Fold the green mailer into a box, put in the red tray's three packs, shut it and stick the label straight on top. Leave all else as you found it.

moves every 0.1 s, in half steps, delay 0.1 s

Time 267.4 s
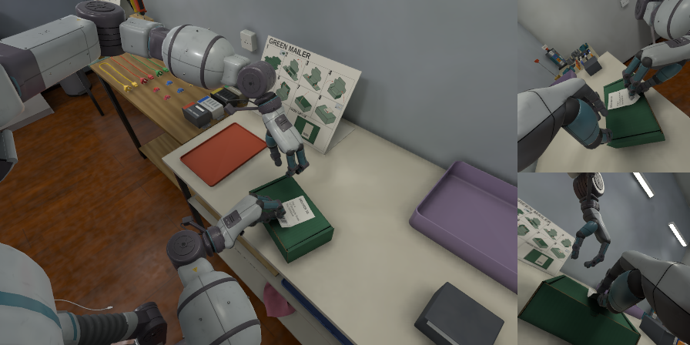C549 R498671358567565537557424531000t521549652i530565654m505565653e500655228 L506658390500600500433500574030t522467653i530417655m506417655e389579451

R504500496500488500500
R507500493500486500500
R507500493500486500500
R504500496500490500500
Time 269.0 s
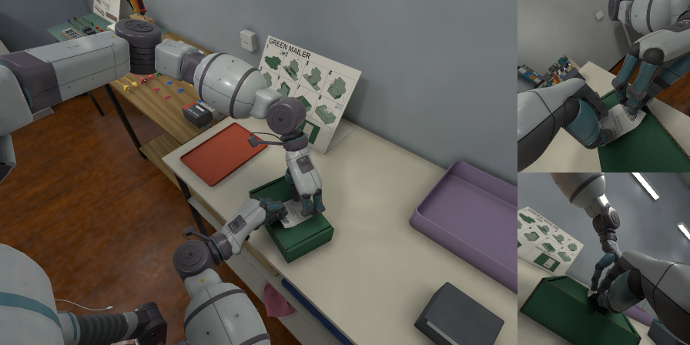C549 R499671357563565544553424537000t521549652i530565654m505564653e504650221 L517673366499600500453499588030t522467653i530417655m506417655e412590441

Lt499500500
hold
Lt499500500m500499500
hold
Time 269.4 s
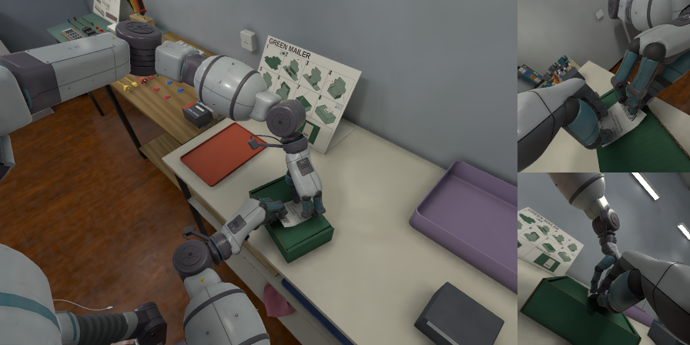C549 R499671357563565544553424537000t522549653i530565654m505565653e504650221 L517673366500600501453499588030t522468653i530417654m506417654e412590441

Lt498499501
Rt500503499i499498499
Rt500501500i500499500m500499500
R504498501t500499500i500501500m500501500
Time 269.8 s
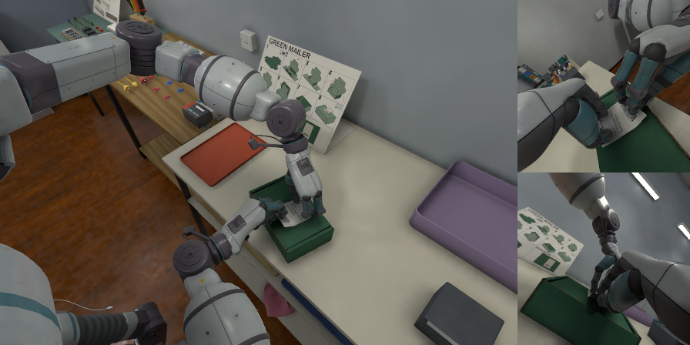C549 R499671357563565544553424537000t522549653i530565654m505565653e504650221 L517673366500600501453499588030t522467653i530417655m506417654e412590441

R506496503 Lt498500500
R506494503t500499500i500501500
R503494503t499499500i500502500m500502500 Li500499500
R500494500t499496500i500504500m500504500
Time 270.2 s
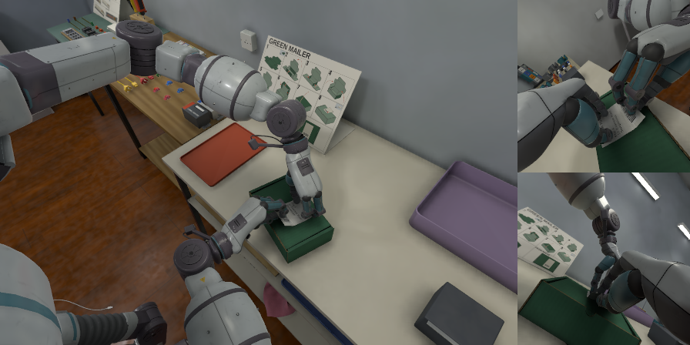C549 R500670357563565544553424537000t523548653i530566654m505566653e504650221 L517673365500600501453499588030t522467654i530417654m506417654e412589441

R499494499t499491500i500508500m500509500
R496496499t498487500i500511501m500511501 Lt498500499
R493496496t498487500m500509501e501498501 Li500499501
R487496493t498490499i500505500e500498500
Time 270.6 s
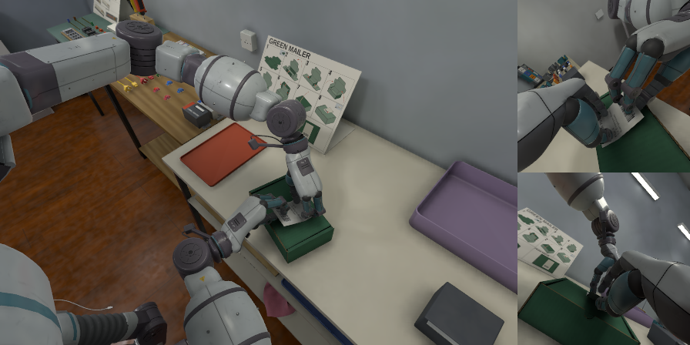C549 R500669357563565544553424537014t522539653i530574654m505574653e504650221 L517673365500600501453499588030t522467654i530417654m506417654e412590441

R484496491e497502497
R481498491e494504497 L499512504i500498501
R478498491t501500500 Li500497501
R477496490
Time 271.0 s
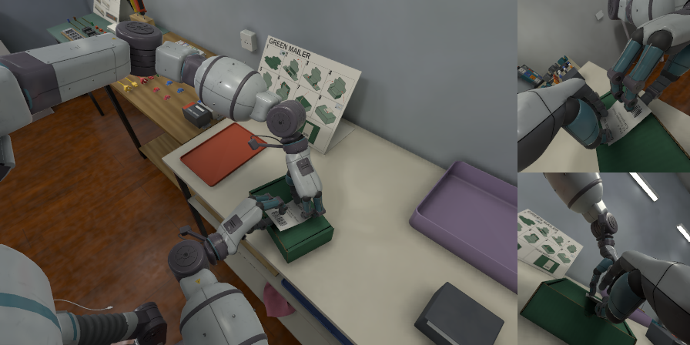C549 R497668356563564544553423537028t520530652i530579654m505579654e504650221 L517673365500600500453500588029t521467653i530418655m506417654e412590441

R481498491t502502501 Li500496501
Rt501505501 Lt499501501
Rt501506500
Rt500505500
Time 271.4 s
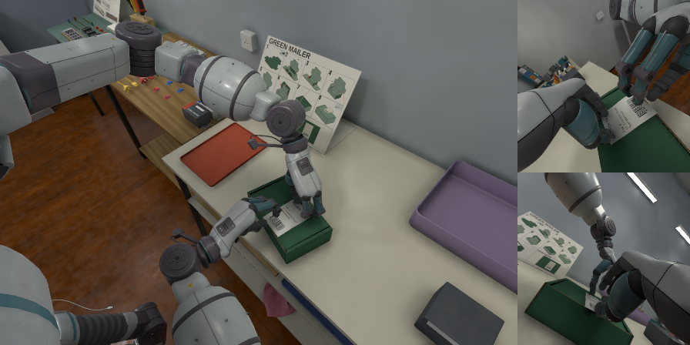C549 R494668354563564544553424537026t521532653i530579654m505579654e503651220 L517673365500600500453500588029t521466653i530418655m506416654e412590441

Lt500502501i500496500
R501500501
R496504502 Lt500503500
R485512502 Lt500504500
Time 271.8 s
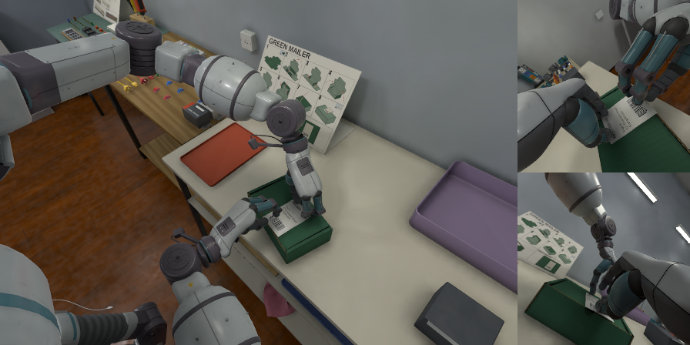C549 R494668354563565544553424537021t521537653i530579654m505579654e503651220 L517673366500600500453500588029t521465653i530416655m506416654e412590441

R478522507
R482526513 Li499498501
R492526517e494512519 Lt500504501
R502522518 Lt501500500i500499500m500501500
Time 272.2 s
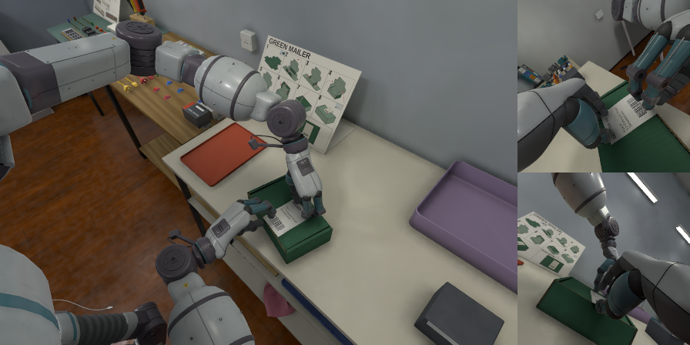C549 R490672356563564544553424537021t521537653i530579654m505579654e500654222 L517673365500600500453500588030t521466653i530416654m506417654e412590441

R508512515 Lt501495499i500502499m500502499
R505498507 Lt501493499i500504499m500503499
R501490501
R503486500 Lt501493499i500504500
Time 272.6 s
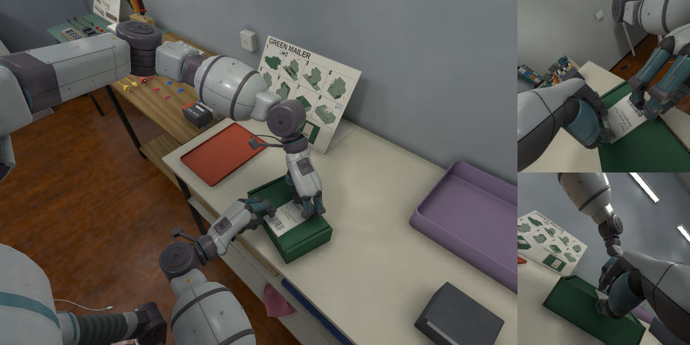C549 R490674358563564544553424537021t521537653i530579654m505579654e500655224 L517673366500600500453500588027t522465652i530417654m506418654e412590441

R506486503
R509488502 Lt500497499i500501500m500499500
R509488502 Lt500501500i500499500
R509488502 Lt499503501i500498501m500499501
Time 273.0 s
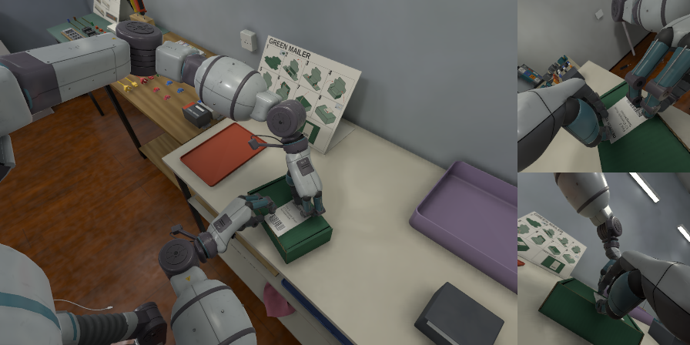C549 R491671359563565544553424537021t521537653i530579654m505579654e500655225 L517673366500600501453499588020t522461652i530421653m506419653e412590441

R509492502 Li500497501m500499501
Lt499504501
hold
Li500496501
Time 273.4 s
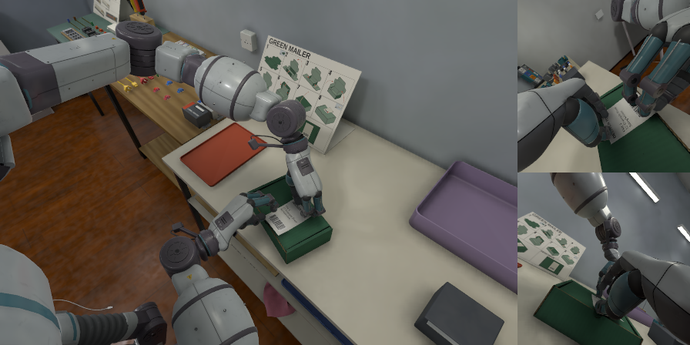C549 R492669359562565544553424537023t522535653i530579654m505579654e501654224 L517673366500600500453500588021t522461652i530421654m506419654e412590441

Lt500505501
R499504499t499503499e503498503
R488508495500500500500e497502503 Lm500498500
R483514495t499502500e492506500
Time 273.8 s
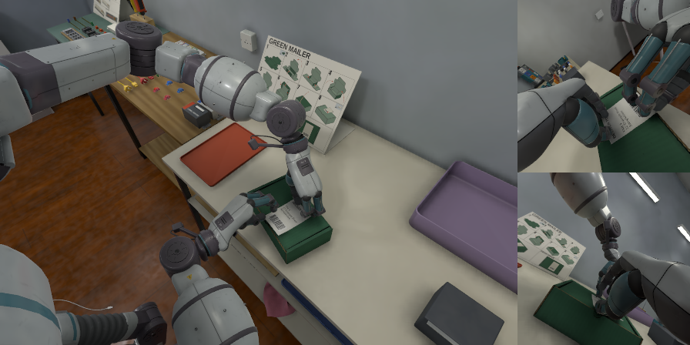C549 R492669359562565544553424537022t522536653i530579654m505579654e501654225 L517673366500600500453500588021t522462652i530421654m506419654e412590441

R484522496
R492524500t500496501
R504524504
R510518507 Lt499504501
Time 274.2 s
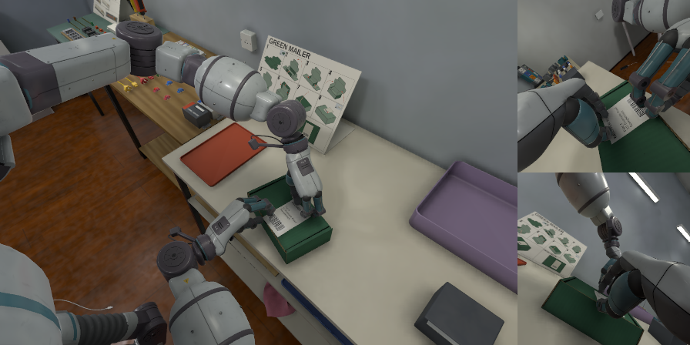C549 R489673358563564544553424537019t521539653i530579654m505579654e499655224 L517673366500600500453500588023t523462652i530421654m506417654e412590441

hold
Rt501499500
hold
hold
hold
